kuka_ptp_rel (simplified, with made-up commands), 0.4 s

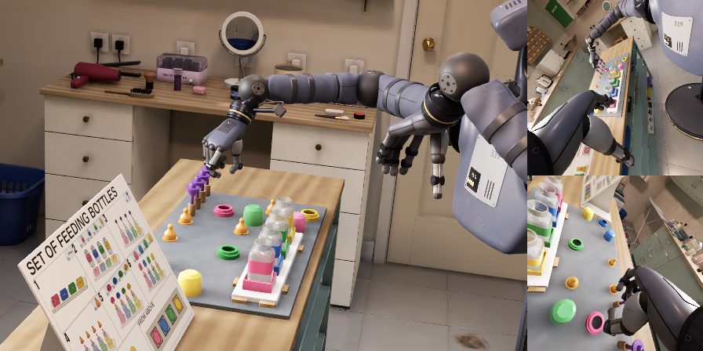R joints 70 82 -70 87 107 -58 -34, 519 -478 117, -1 0 -100, 84 54 -1, 22, tips 16 20 106, 17 70 108, 6 44 75, -10 40 66, -22 39 60. L joints 95 64 -55 115 127 -90 -21, 370 200 342, 0 0 -100, -9 100 0, 96, tips 15 12 123, 21 -106 124, 4 -106 125, -13 -107 122, -28 -104 102. Torso joints 661. Camera 1022 1429 784, -29 -91 -32, -96 28 7

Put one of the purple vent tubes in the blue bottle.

R: PTP_REL {A1 0.03, A2 -5.91, A3 1.14, A4 -15.89, A5 -3.33, A6 0.80, A7 2.28}
R: GRIP(18.5)
R: SET_thumb({thumb_x -0.3, thumb_y -1.2, thumb_z 0.3})
R: SET_index({index_x -0.2, index_y -1.7, index_z -0.6})
R: SET_middle({middle_x -0.3, middle_y -0.1, middle_z -1.3})
R: SET_ring({ring_x 0.0, ring_y 0.0, ring_z -1.1})
L: PTP_REL {A1 -0.01, A2 0.10, A3 0.04, A4 0.05, A5 0.05, A6 0.00, A7 -0.03}
